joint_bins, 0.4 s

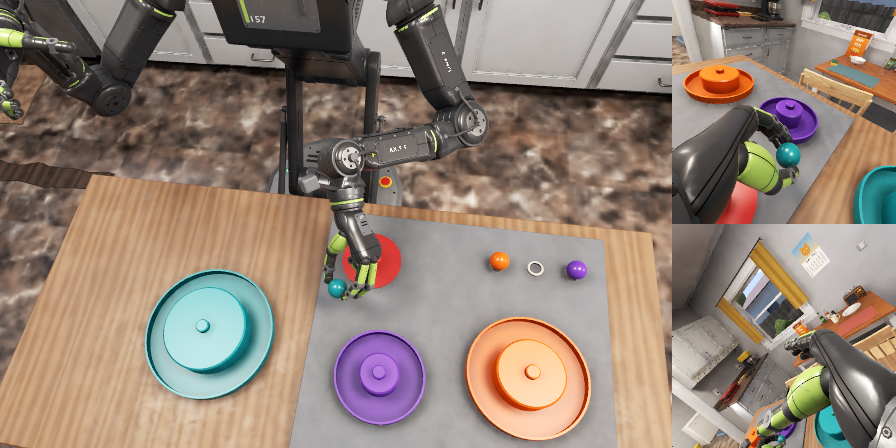R joints 44 31 20 120 -102 78 -107, 454 -230 443, 22 98 -5, 96 -21 17, 96, tips 15 -12 123, 21 106 124, 4 106 125, -13 107 122, -28 104 102. L joints 37 33 -40 112 -1 -86 116, 586 201 96, 64 -32 -69, -50 -86 -6, 29, tips 15 -25 124, 24 -69 125, 6 -70 125, -10 -42 56, -22 -42 51. Torso joints 457. Base. Camera 859 327 939, -42 -16 -89, -19 98 -9

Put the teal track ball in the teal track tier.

128 128 128 128 128 128 128 255 128 128 128 128 128 128 128 128 128 128 128 128 128 128 128 147 97 106 108 128 140 112 39 129 128 128 128 128 128 128 128 128 128 128 128 128 128 128 128 128 128 128
